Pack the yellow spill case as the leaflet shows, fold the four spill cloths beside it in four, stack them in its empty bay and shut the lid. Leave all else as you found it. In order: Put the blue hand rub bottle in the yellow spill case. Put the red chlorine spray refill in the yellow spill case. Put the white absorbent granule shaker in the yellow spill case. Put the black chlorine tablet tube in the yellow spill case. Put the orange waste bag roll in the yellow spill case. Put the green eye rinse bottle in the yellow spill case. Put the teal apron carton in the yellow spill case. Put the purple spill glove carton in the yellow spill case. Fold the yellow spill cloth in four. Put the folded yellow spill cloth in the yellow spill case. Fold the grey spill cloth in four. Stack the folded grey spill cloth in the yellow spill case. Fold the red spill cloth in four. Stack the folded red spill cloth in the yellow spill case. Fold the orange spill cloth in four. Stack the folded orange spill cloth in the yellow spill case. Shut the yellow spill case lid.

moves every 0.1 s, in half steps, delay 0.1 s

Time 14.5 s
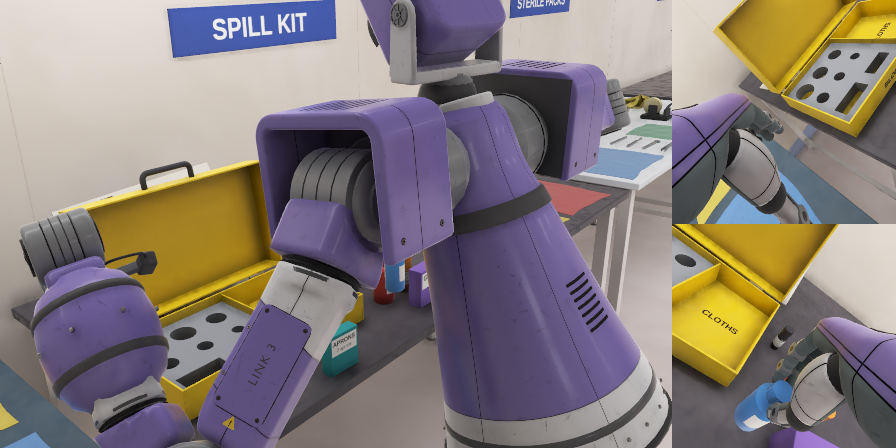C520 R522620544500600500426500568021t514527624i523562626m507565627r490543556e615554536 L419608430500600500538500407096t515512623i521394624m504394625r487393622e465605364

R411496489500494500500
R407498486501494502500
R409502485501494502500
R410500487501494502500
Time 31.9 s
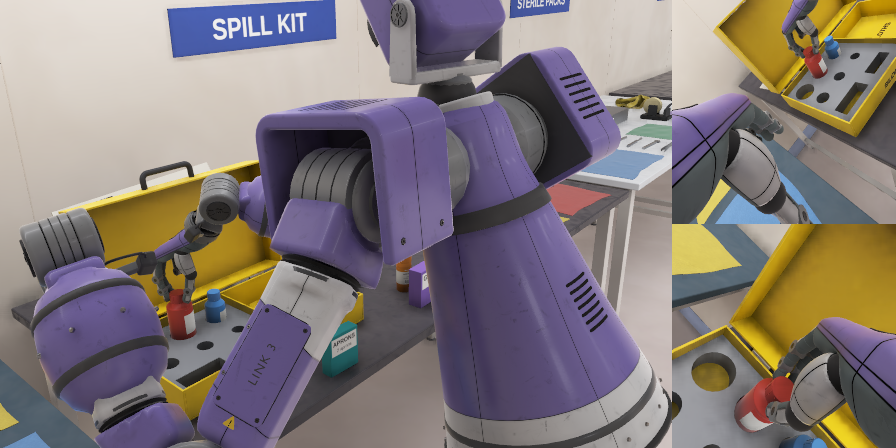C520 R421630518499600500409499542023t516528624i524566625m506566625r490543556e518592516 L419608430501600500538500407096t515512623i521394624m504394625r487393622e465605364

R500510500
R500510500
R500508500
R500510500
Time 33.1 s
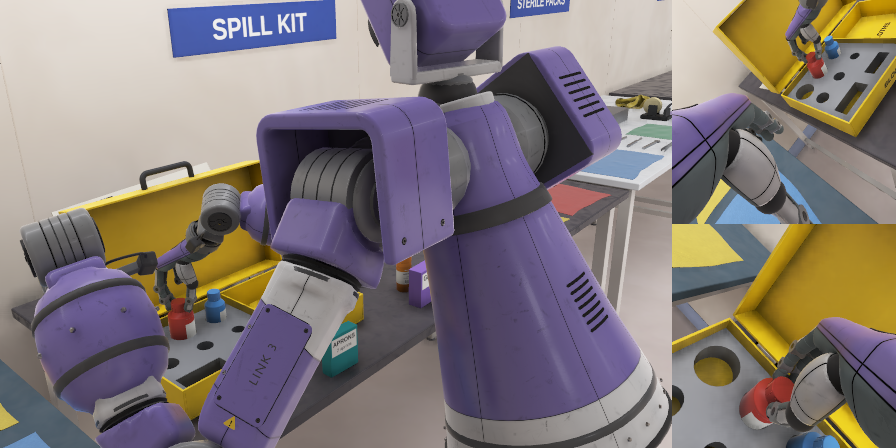C520 R421635518499600500409499542023t515528624i524565625m506566625r490543556e518594515 L419608430501600500538500407096t515512623i521394624m504394625r487393622e465605364

R500500500
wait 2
Rt501510498i499494499m500496499
Rt500503500i500498500m500499500
Rt500499500i500501500m500501500
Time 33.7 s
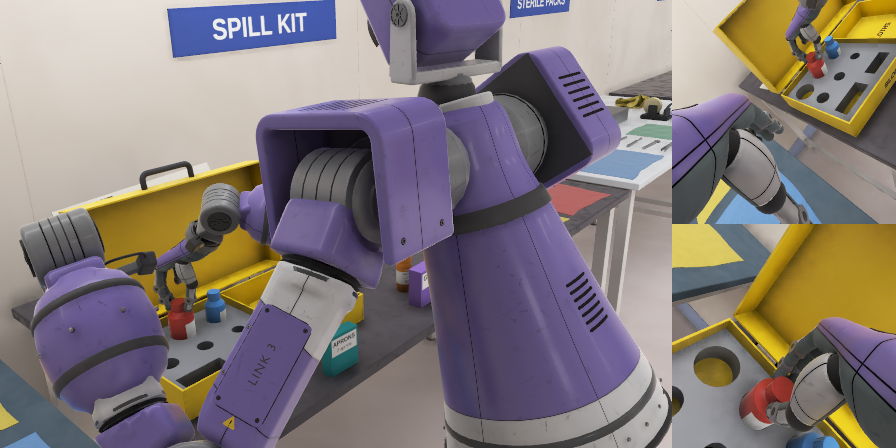C520 R421634518499600500409499542023t515528624i524566626m506566625r490543556e518594515 L419608430500600500538500407096t515512623i521394624m504394625r487393622e465605364

Rt500499500i500502500m500501500
Rt500499500i500502500m500502500
Rt501498500i500503500m500503500
Rt500494500i500506500m500507500r500499502
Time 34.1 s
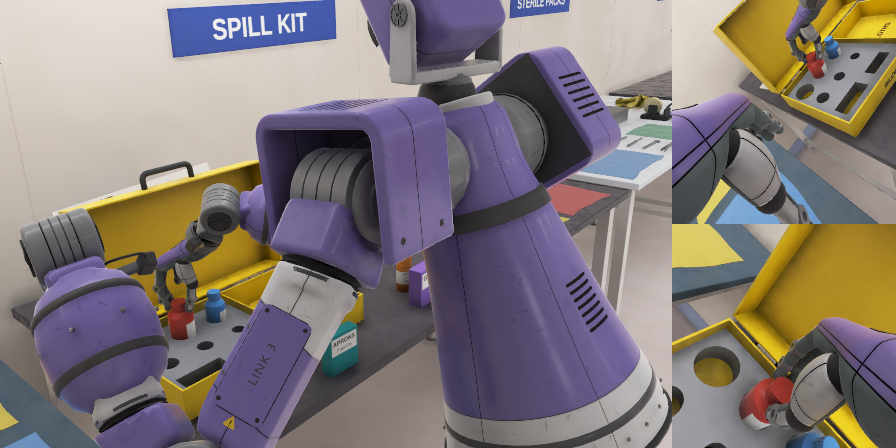C520 R421635518499600500409499542027t515526625i524568626m506568625r490543556e518594515 L419608430501600500538500407096t515512623i521394624m504394625r487393622e465605364

Rt500492500i500508500m500508500r500498506
Rr500497507
Rr500498506
Rr500499504
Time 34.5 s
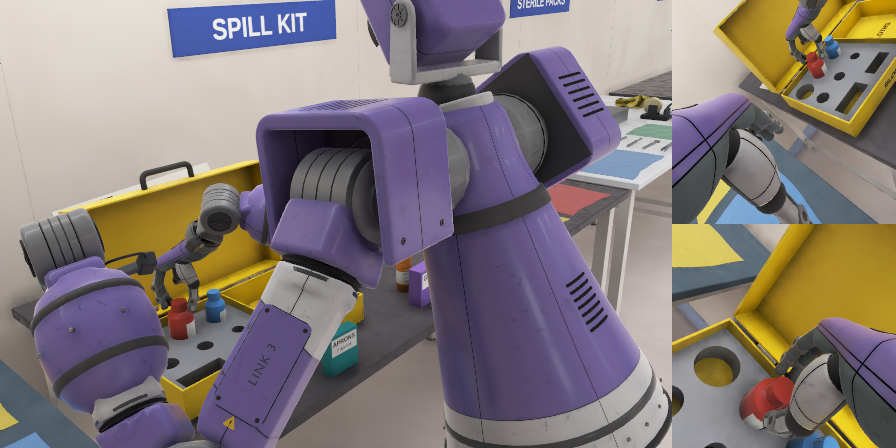C520 R421635518499600500409499542043t515518625i524576626m506576625r490541562e518594515 L419608430500600500538500407096t515512623i521394624m504394625r487393622e465605364

hold
hold
Rr500500501
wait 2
R502488499
R504474498
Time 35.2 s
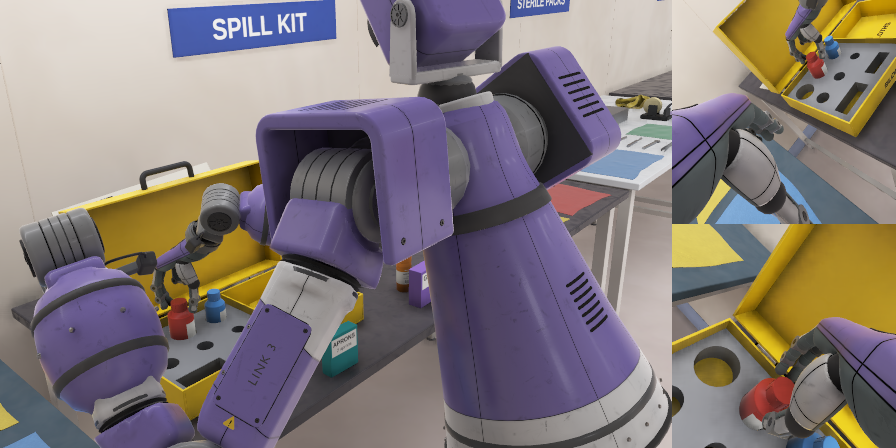C520 R421634518499600500409499542044t515518625i524576626m506576625r490540566e518594515 L419608430500600500538500407096t515512623i521394624m504394625r487393622e465605364

R504456498
R507444501t500498500i500502500m500502500
R523446516500504500500t500492500i500508500m500508500
R544462532499506498500t500487500i500513500m500513500
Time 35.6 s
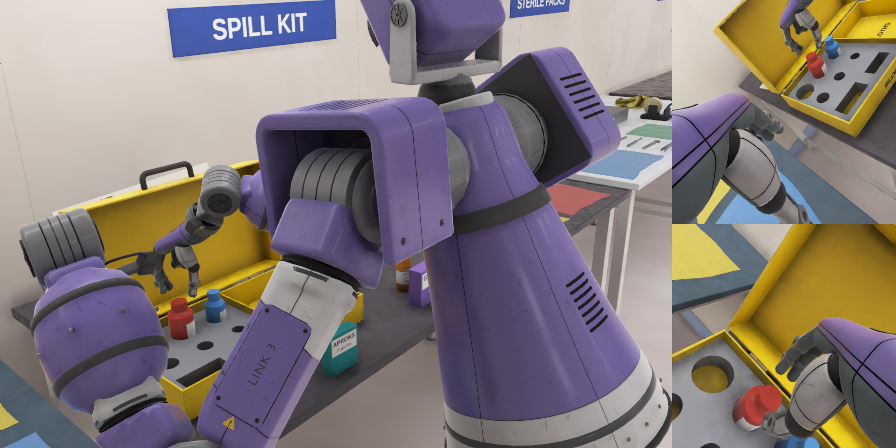C520 R422625517499600500409499542046t515516625i524578626m507578625r490540566e518592517 L419608430501600500538500407096t515512623i521394624m504394625r487393622e465605364

R561480549499508498500t500484500i500515500m500515500
R570492560500510500500
R575500564500510500500e569512543
R576502563499510498500e571508542
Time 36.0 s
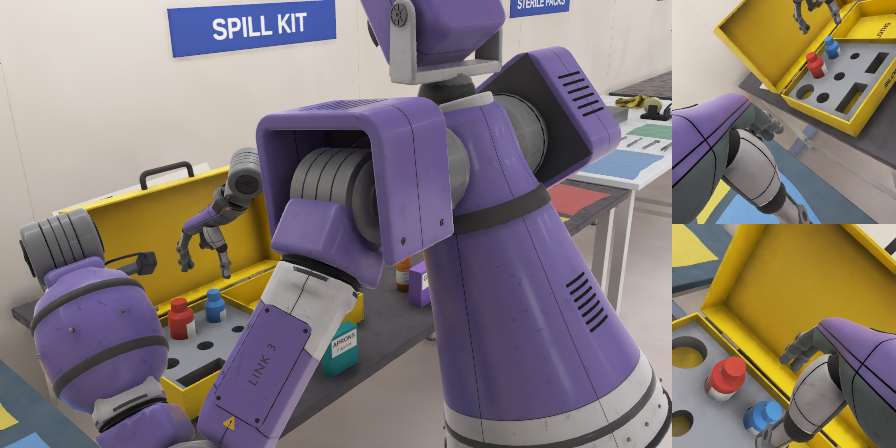C520 R435621528499600500412499548079t515500625i524594626m507594625r490540566e527594524 L419608430501600500538500407096t515512623i521394624m504394625r487393622e465605364

R577500565499510498500e571504537
R576502563499510498500
R575500564500510500500
R575504566500510500500
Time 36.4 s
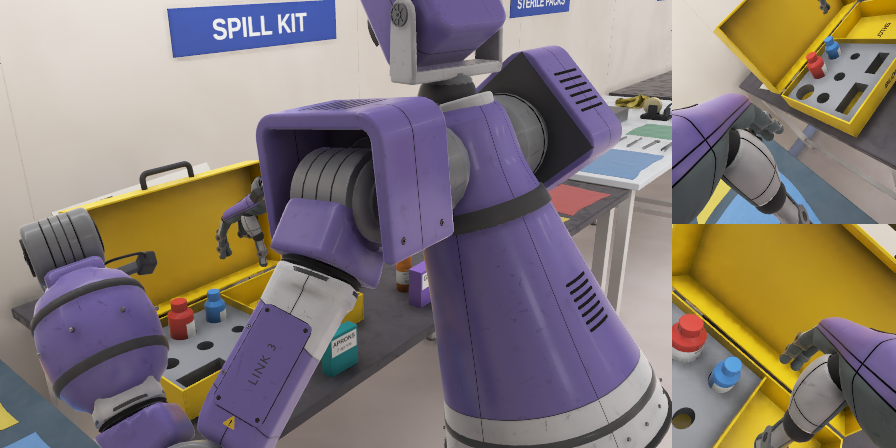C520 R451621541499600499416500554081t515499625i524594626m507594625r490540566e542595532 L419608430500600500538500407096t515512623i521394624m504394625r487393622e465605364

R575500564500510500500
R575500566501510497500
R577500565501510497500
R575502564500510500500
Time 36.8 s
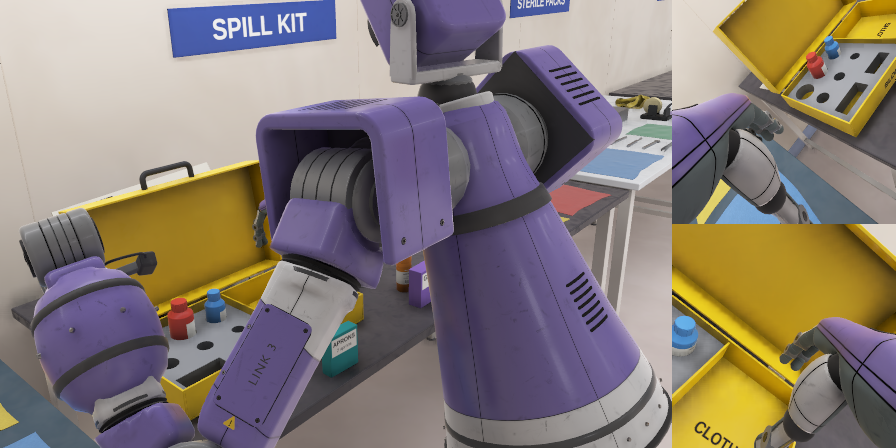C520 R467621555500600500420500560081t515499625i524594626m507594625r490540566e557595537 L419608430501600500538500407096t515512623i521394624m504394625r487393622e465605364

R575502564500510500500e571482515
R576502563500512500500e569478514
R576500563499512498500
R575500564499510498500
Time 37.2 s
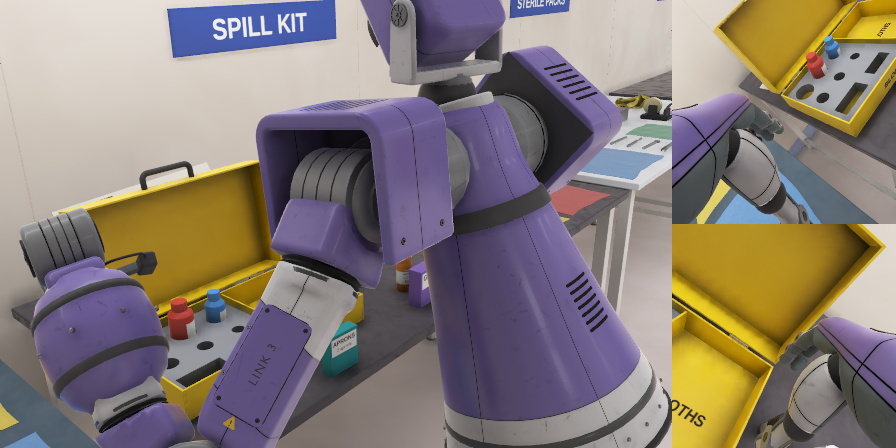C520 R483621569500600500425500566081t515499625i524594626m507594625r490540566e572592540 L419608430501600500538500407096t515512623i521394624m504394625r487393622e465605364

R571500562500510500500
R570502560500510500500
R563502554500508500500
R555504547500506500500
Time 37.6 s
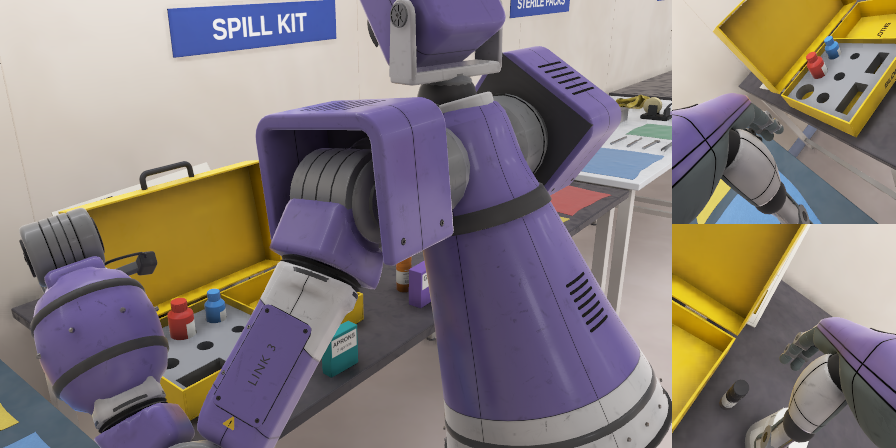C520 R498621582500600500430500572081t515499625i524594626m507594625r490540566e585587540 L419608430501600500538500407096t515512623i521394624m504394625r487393622e465605364

R540514534500506500500
R528522522
R518530516
R509534509502502499500
